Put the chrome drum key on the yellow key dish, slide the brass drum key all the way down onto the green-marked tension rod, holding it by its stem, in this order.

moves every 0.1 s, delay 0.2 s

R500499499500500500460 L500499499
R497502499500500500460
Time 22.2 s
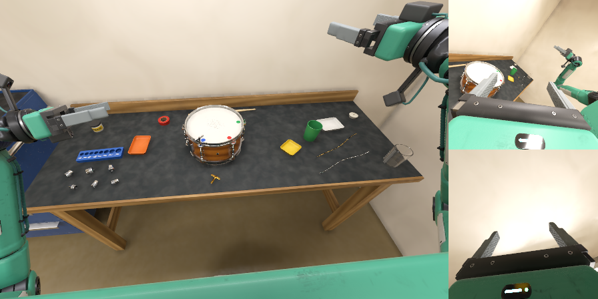C549 R566531364465508594406503465110e635602291 L430567343587508549547457423110e378634255

R493507499499499499460
R485515501497498498460
R477524502496497497460
R468533504494496496478
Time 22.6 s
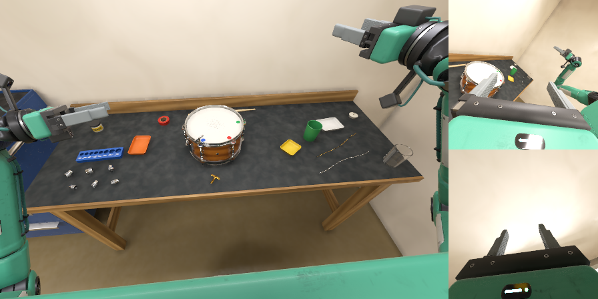C549 R564533364465509593407503464056e634602291 L430567343587508549547457423110e377634255

R462539504493495495500
R459541504492495495500
R457543504491494494500
R458542504491494494500
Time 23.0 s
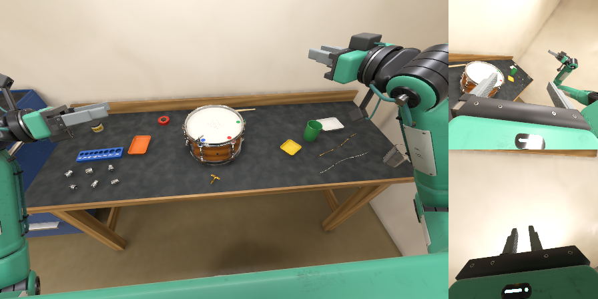C549 R550548366460520589409506458024e630606294 L430567343587508549547457423110e377634255

R458543503491493494500
R460541502491493494500
R459542503491493494500
R459542503491493494500
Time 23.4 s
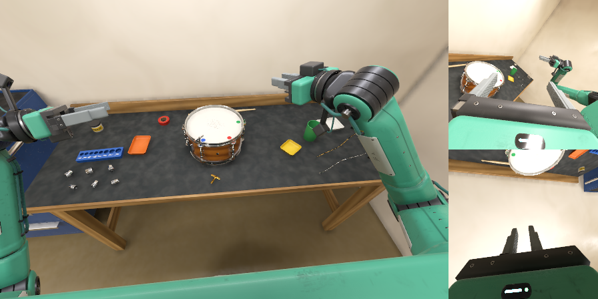C549 R535564368455533583413507451024e621612300 L430567343587508549547457423110e378634255

R459542503491492494500
R459543503490492494500
R459544503490492494500
R460543504491492494500
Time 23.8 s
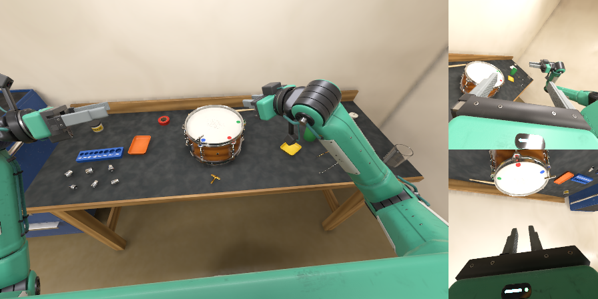C549 R515584370450549571421507439024e610616304 L430567343587508549547457423110e378634255

R460544504491492494500
R462544504491492495500
R464544504491492495500
R468540505492493496500
